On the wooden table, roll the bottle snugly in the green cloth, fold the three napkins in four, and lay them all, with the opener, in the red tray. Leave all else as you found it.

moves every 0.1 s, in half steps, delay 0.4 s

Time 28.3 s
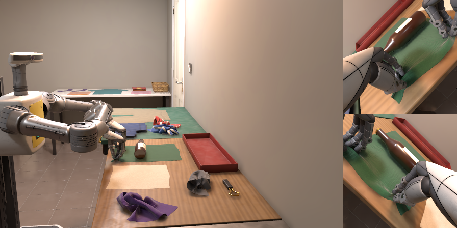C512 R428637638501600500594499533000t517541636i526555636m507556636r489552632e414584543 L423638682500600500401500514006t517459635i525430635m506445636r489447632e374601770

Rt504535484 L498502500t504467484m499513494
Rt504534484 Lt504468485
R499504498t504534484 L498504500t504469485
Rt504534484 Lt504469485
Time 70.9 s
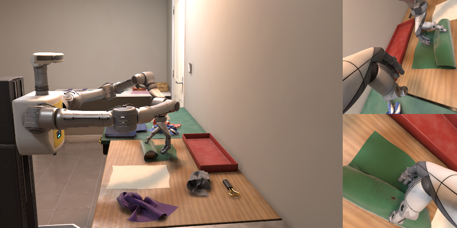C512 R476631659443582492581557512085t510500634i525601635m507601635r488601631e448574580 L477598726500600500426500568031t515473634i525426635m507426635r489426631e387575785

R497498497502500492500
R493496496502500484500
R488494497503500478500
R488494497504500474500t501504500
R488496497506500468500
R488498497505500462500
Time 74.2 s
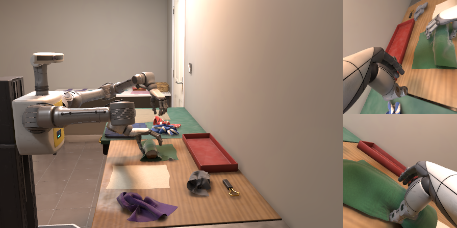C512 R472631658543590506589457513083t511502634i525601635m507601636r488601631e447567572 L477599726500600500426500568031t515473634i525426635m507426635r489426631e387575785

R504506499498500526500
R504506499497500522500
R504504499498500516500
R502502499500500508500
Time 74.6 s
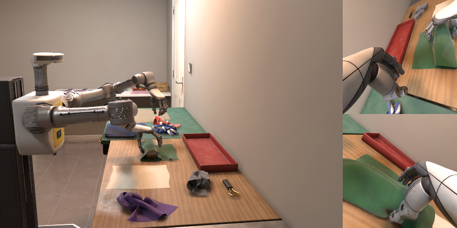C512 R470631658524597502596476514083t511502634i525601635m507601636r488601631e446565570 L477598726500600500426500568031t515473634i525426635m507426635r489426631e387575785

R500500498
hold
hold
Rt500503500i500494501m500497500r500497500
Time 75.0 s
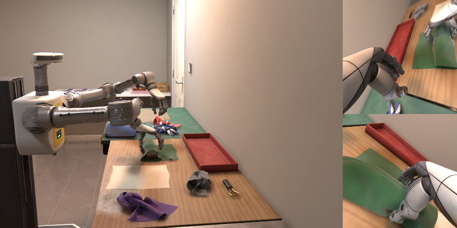C512 R471633658509600501599491514083t511502634i525601635m507601636r488601631e446566569 L477598726500600500426500568031t515473634i525426635m507426635r489426631e387575785

Rt501506500i500491501m500494500r500493500
Rt501509500i500489500m500491499r500490500
Rt502510500i500490500m500490500r500490500
Rt502511500i500490500m500489500r500490500
Rt502510500i500490500m500489500r500490500
Rt500501500i500488500m500489500r500489500
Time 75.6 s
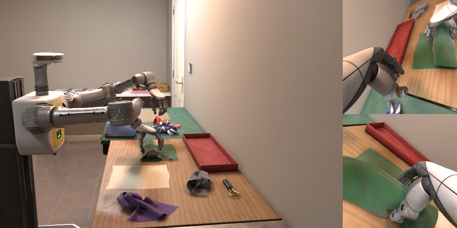C512 R471633658509600501599491514076t511504634i525596636m507598636r488597631e446566568 L477598726500600500426500568031t515473634i525426635m507426635r489426631e387575785

Rt500501500i500499500m500499500r500495500
Rt501516499i499494499m500497499
Rt503530496i498488497m500494498r501496499
Rt503538493i498482496m500491497
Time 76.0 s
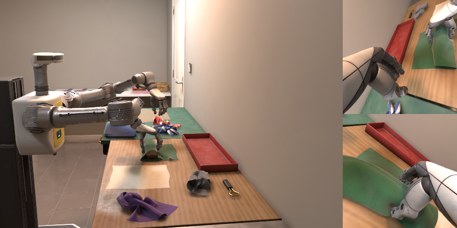C512 R471633658509600501599491514059t512511634i525586636m507586636r488586632e446566568 L477598726500600500426500568031t515473634i525426635m507426635r489426631e387575785

Rt503537493m500490497
Rt503537493i499482496
Rt503537493
Rt503538493i499482496
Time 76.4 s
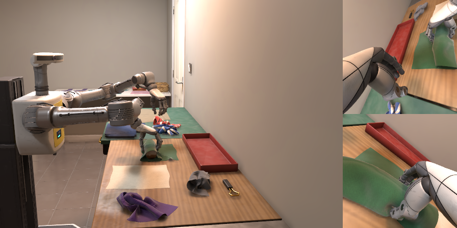C512 R471633658509600501599491514058t512509634i525583636m507583636r488583632e446566568 L477598726500600500426500568031t515473634i525426635m507426635r489426631e387575785

Rt503538493
Rt503538493
Rt504538493
Rt503538492m499490498
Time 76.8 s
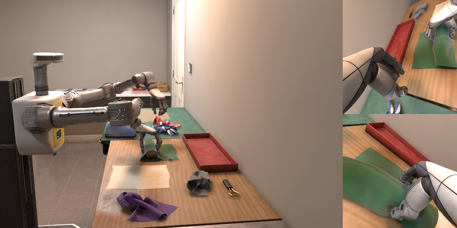C512 R471633658509600501599491514057t512509634i525582635m507583635r489583632e446566568 L477598726500600500426500568031t515473634i525426635m507426635r489426631e387575785

Rt503538492
Rt504538493
Rt504538493
Rt504538493i499481497
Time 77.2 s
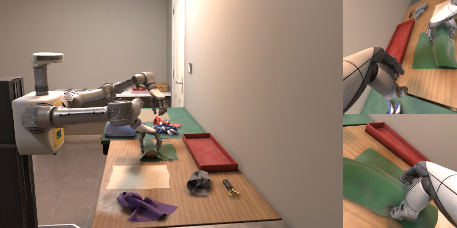C512 R471633658509600501599491514057t512509634i525582635m507583635r489583632e446566568 L477598726500600500426500568031t515473634i525426635m507426635r489426631e387575785

Rt504539492i499481496
Rt504539493
Rt504539493m500489498
Rt504539493
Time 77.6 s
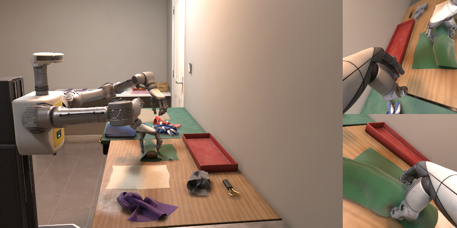C512 R471633658509600501599491514057t512509634i525582635m506583635r489583632e446566568 L477598726500600500426500568031t515473634i525426635m507426635r489426631e387575785

Rt504539493
Rt504539492m500489497
Rt504539492
Rt504539492
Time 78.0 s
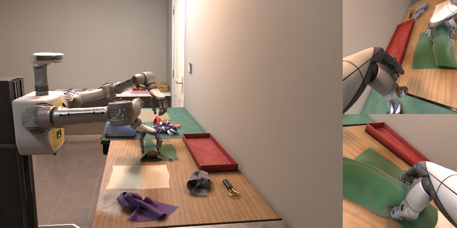C512 R471633658509600501599491514057t512509634i526582636m506583635r489583632e446566568 L477598726500600500426500568031t515473634i525426635m507426635r489426631e387575785

Rt504539492
Rt504540492
Rt504539492
Rt504539493
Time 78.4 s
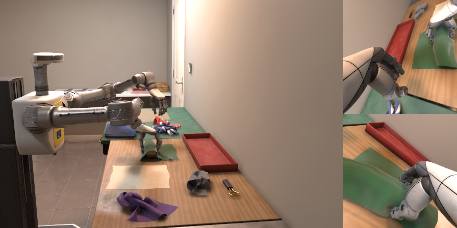C512 R471633658509600501599491514057t512509634i526582635m507582636r489583632e446566568 L477598726500600500426500568031t515473634i525426635m507426635r489426631e387575785

Rt504539493
Rt504539493
Rt504539493
Rt504540493
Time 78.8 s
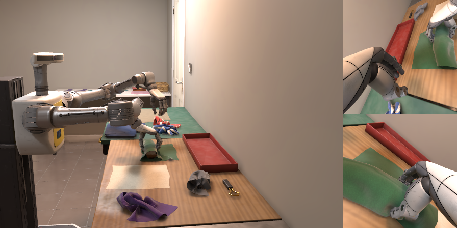C512 R471633658509600501599491514057t512509634i526582635m507582635r489583632e446566568 L477598726500600500426500568031t515473634i525426635m507426635r489426631e387575785

Rt504539493
Rt504539493
Rt504539492
Rt504539492
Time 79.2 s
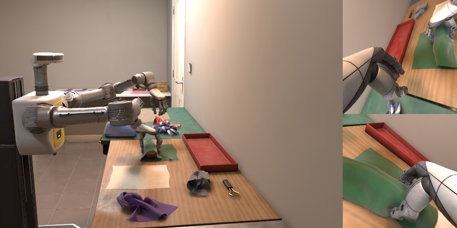C512 R471633658509600501599491514057t512509634i526582635m507582635r489583632e446566568 L477598726500600500426500568031t515473634i525426635m507426635r489426631e387575785

Rt504539493
Rt504539493
Rt504539493
Rt504539493
Rt504539493
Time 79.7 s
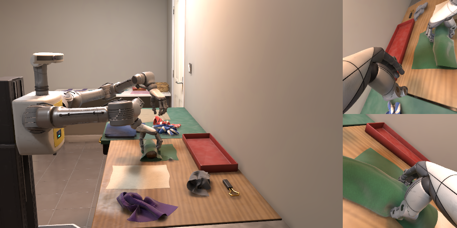C512 R471633658509600501599491514057t512509634i526582635m507582635r489583632e446566568 L477598726500600500426500568031t515473634i525426635m507426635r489426631e387575785

Rt504539493
Rt504539493
Rt504539493
Rt504539493
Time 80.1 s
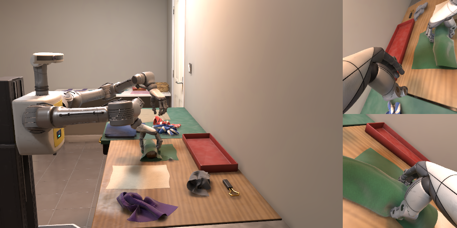C512 R471633658509600501599491514057t512509634i526582635m507582635r489583632e446566568 L477598726500600500426500568031t515473634i525426635m507426635r489426631e387575785

Rt504539492
Rt504539493
Rt504539493
Rt504539493
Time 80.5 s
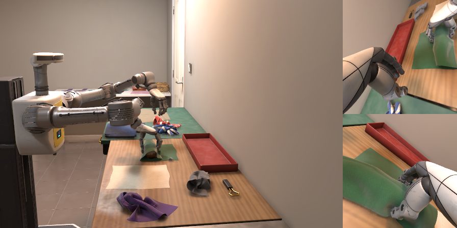C512 R471633658509600501599491514057t512509634i526582635m507582635r489583632e446566568 L477598726500600500426500568031t515473634i525426635m507426635r489426631e387575785

Rt504539492
Rt504539493
Rt504539493
Rt504539493
Rt504539493
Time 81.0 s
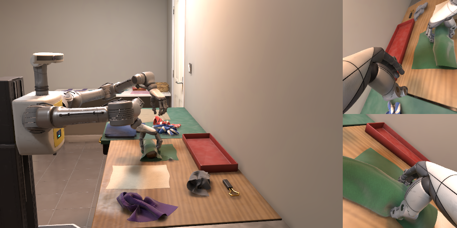C512 R471633658509600501599491514057t512509634i526582635m507582635r489583632e446566568 L477598726500600500426500568031t515473634i525426635m507426635r489426631e387575785

Rt504539492
Rt504539493
Rt504539493
Rt504539493
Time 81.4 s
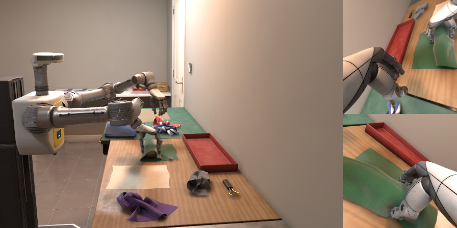C512 R471633658509600501599491514057t512509634i526582635m507582635r489583632e446566568 L477598726500600500426500568031t515473634i525426635m507426635r489426631e387575785

Rt504539492
Rt504539492
Rt504539493
Rt504539493
Rt504539493
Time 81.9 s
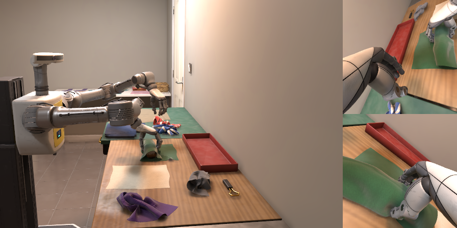C512 R471633658509600501599491514057t512509634i526582635m507582635r489583632e446566568 L477598726500600500426500568031t515473634i525426635m507426635r489426631e387575785

Rt504539492
Rt504539492
Rt504539493
Rt504539493
Rt504539492
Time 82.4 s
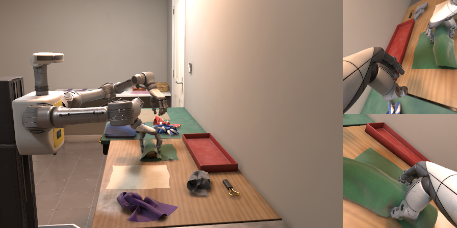C512 R471633658509600501599491514057t512509634i526582635m507582635r489583632e446566568 L477598726500600500426500568031t515473634i525426635m507426635r489426631e387575785

Rt504539492
Rt504539492
Rt504539493
Rt504539493
Rt504539493
Rt504539492
Rt504539492
Rt504539492
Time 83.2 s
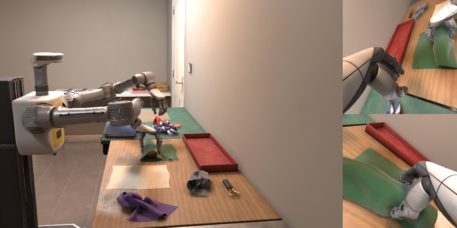C512 R471633658508600501599491514056t512509634i526582635m507582635r489583632e446566568 L477598726500600500426500568031t515473634i525426635m507426635r489426631e387575785

Rt504539492
Rt504539493
Rt504539493
R499494498500500502500t504539492
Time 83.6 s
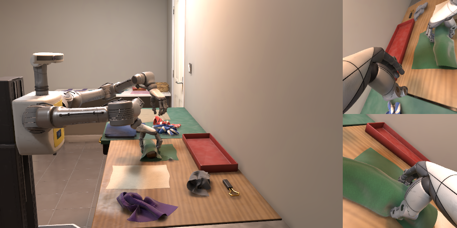C512 R471633658508600501599491514056t512509634i526582635m507582635r489583632e446566568 L477598726500600500426500568031t515473634i525426635m507426635r489426631e387575785

R495482497500500506500t504539492
R490472498499500512500t504539492
R484472498498500518500t504539492
R482474498496498524500t504539492
R483480496498498526500t504539492
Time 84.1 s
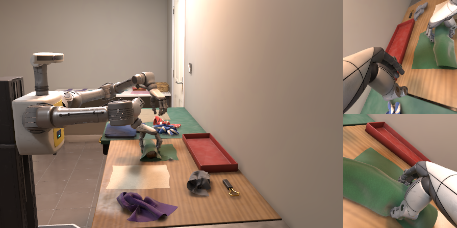C512 R471633658507600501599493514056t512510634i526582635m507582635r489583632e446566568 L477599726500600500426500568031t515473634i525426635m507426635r489426631e387575785

R483486496498500526500t504539492
R483492496495500528500t504539492
R481496495495500528500t503531492i498482496m500488497r499495499
R483506496495500528500t500515496m500491499r499497500
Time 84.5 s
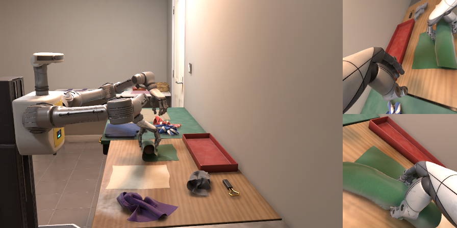C512 R468628658492600499599508514056t512510634i526582636m507582635r489583632e446564568 L477598726500600500426500568031t515473634i525426635m507426635r489426631e387575785

R484512496495500528500t499503500i499493500m500495501r500498500
R485514494495500530500t498498502i500498501
R483516494495500530500t498496503i501502503
R485516494495500530500t498496502i501505503m500502503
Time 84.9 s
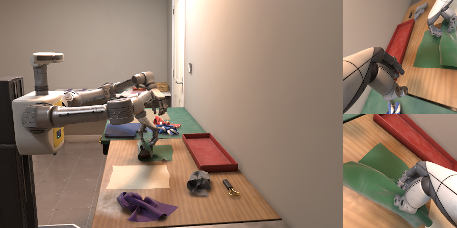C512 R464625657473596497595527513011t518542629i524566632m507571632r489577631e446564568 L477598726500600500426500568031t515473634i525426635m507426635r489426631e387575785

R487518495495498528500t499496501m500503503
R489512495496500524500t499494502i501508502m500504502r500495500
R490508498497500520500t498492502i500510502m500507501r500499500
R493506496497500514500t498491501i500509501m500508501
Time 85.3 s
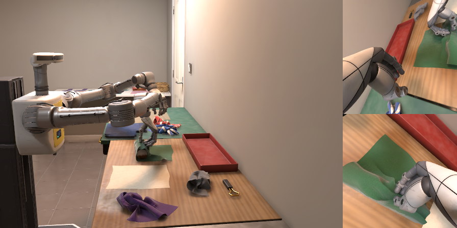C512 R461625657453588494587547512009t517537632i524560632m506565632r489576631e446567570 L477598726500600500426500568031t515473634i525426635m507426635r489426631e387575785

R497504497499500506500t499493500m500507500
Rm500502500
Rt500501500
Rt500503500
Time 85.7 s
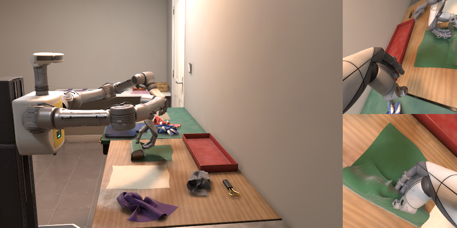C512 R458627657439579492578562511028t515528634i525572636m506572635r489574631e447571573 L477598726500600500426500568031t515473634i525426635m507426635r489426631e387575785

hold
hold
R499498498t500501500
Ri500501500r500501500
R506492500500500498500t500497500i500504500m500504500r500505500
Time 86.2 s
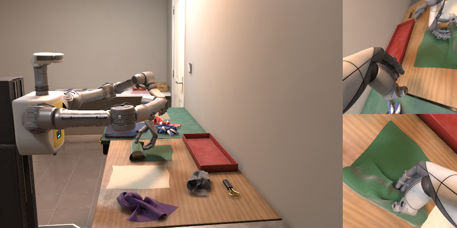C512 R458627656438578491577563511034t514524634i525575635m506575635r489575631e447572573 L477598726500600500426500568031t515473634i525426635m507426635r489426631e387575785

R518482500501500496500t499493500i500507500m500507500r500508500
R522474501502500492500t499493500i500507500m500507500
R518468500501500488500
R513466499501500486500
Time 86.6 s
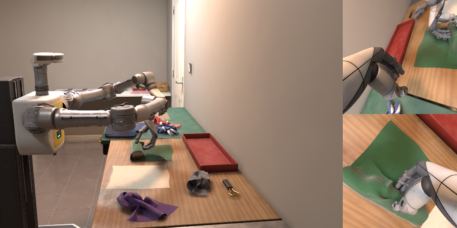C512 R458627656438578491577563511034t514526634i525575635m506575635r489576631e447572573 L477598726500600500426500568031t515473634i525426635m507426635r489426631e387575785

R506468500504500484500
R502472499504500483500
R499474498502500482500
R499474498502500482500
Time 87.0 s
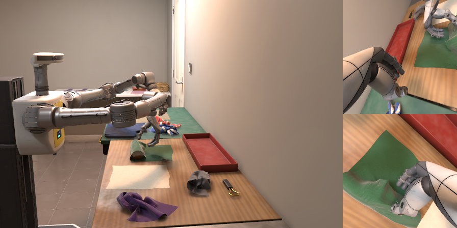C512 R463622657443582492581557511048t513519634i525583635m506583635r489583631e447568574 L477598726500600500426500568031t515473634i525426635m507426635r489426631e387575785

R499476498503500480500
R497482497503500480500
R496484499503500478500
R497488497505500481500
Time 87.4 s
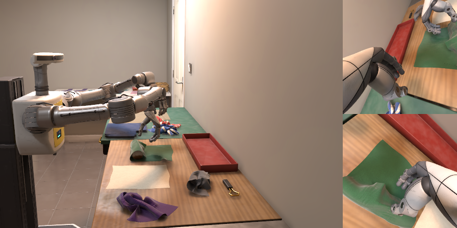C512 R465616657455589493588546513049t513518634i525583635m506583635r489583631e446563572 L477598726500600500426500568031t515473634i525426635m507426635r489426631e387575785

R497494497503500486500
R496496499502500492500
hold
hold
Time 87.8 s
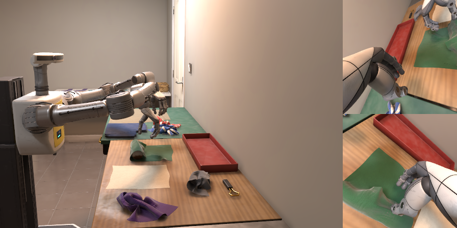C512 R465613657469595496594531513049t513518634i525583635m506583635r489583631e445558570 L477598726500600500426500568031t515473634i525426635m507426635r489426631e387575785

hold
hold
hold
R497500495
hold
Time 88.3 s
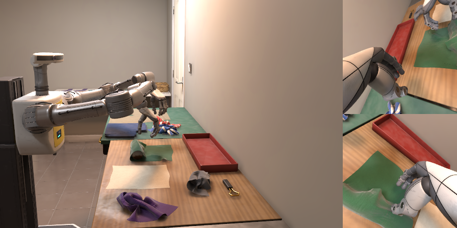C512 R465612657474597497596526514049t513518634i525583635m506583635r489583631e445557568 L477598726500600500426500568031t515473634i525426635m507426635r489426631e387575785

R499498496
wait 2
B498500500
B490500500
B475500500
B460500500
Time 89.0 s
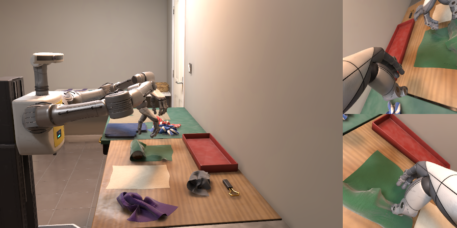C512 R465612657474596497595526514049t513518634i525583635m506583635r489583631e444557568 L477598726500600500426500568031t515473634i525426635m507426635r489426631e387575785

B451500500
B449500499
B453500499
B464500500
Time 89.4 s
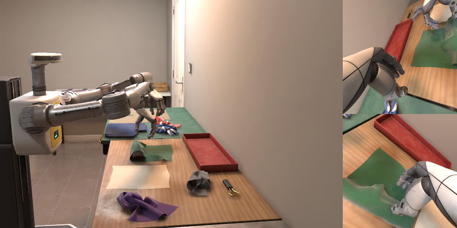C512 R459613656473596497595527514049t513518634i525583635m506583635r489583631e439557567 L471599725500600500426500568031t515473634i525426635m507426635r489426631e382575784

B480500500
hold
hold
hold
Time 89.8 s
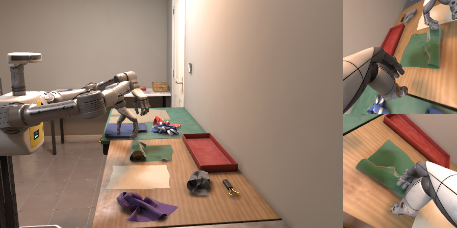C512 R436612653474597497596526514049t513518634i525583635m506583635r489583631e418557564 L448598722501600500426500568031t515473634i525426635m507426635r489426631e361575781

hold
hold
hold
hold
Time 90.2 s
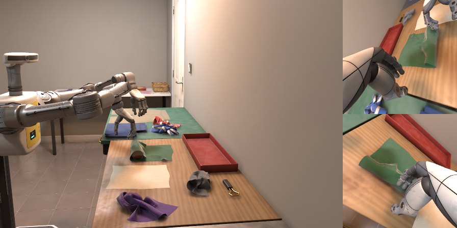C512 R435613653474596497595527514049t513518634i525583635m506583635r489583631e413557564 L447599722500600500427500568031t515473634i525426635m507426635r489426631e357575781

hold
hold
hold
Rt500503500i500504500m500501500
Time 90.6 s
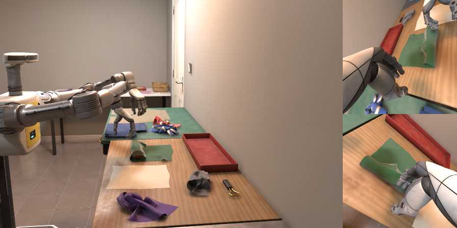C512 R434612653474597497596526514049t513518634i525583635m506583635r489583631e413557564 L446598722501600500426500568031t515473634i525426635m507426635r489426631e356575781

Rt503517500i501521499m500514503r500506501
Rt508546494i503544490m500542500r498522501
Rt513567479i504560473m499564487r496547494
Rt513563470i503546472m498560474r493559479
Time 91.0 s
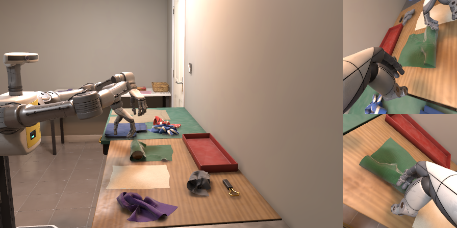C512 R434612653474596497596526514049t513518634i525583635m506583635r489583631e413557564 L446598722500600500427500568031t515473634i525426635m507426635r489426631e356575781

Rt509540474i501520485m498536477r494545476
Rt504516487i500508492m499515487r497522483
Rt501505496m500506494r499508491
Rt501504496
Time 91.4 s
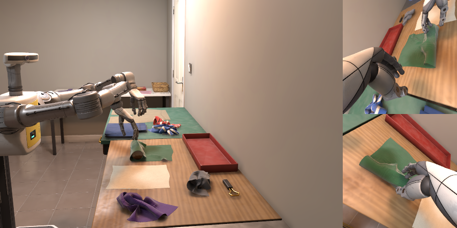C512 R434612653474596497596526514049t523575624i528640618m506640630r486621629e413557564 L446598722500600500427500568031t515473634i525426635m507426635r489426631e356575781

R499498496501500496500
R500500490503500488500
R504502483503500478500
R507508479504500468500
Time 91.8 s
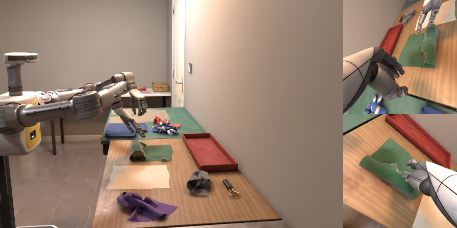C512 R434612653474596497596526514043t529601605i529654605m505665611r481655607e413557564 L446598722500600500427500568031t515473634i525426635m507426635r489426631e356575781

R509514480505500464500
R509520482505500464500
R508524484505500464500
R509528488505500464500
